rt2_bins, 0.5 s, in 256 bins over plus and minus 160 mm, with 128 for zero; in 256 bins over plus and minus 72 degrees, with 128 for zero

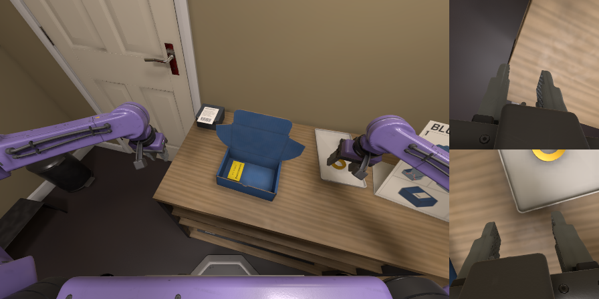R 450 -412 123, 22 -7 -97, -34 -94 -1, 61. L 479 232 133, 17 -1 -98, -7 -100 0, 34. Base. Head 0 52. Camera 125 -1 624, 62 0 -79, 0 -100 0

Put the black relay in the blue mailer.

0 195 57 110 126 121 124 82 128 128 128 128 128 128 163 128 128 128 128 128
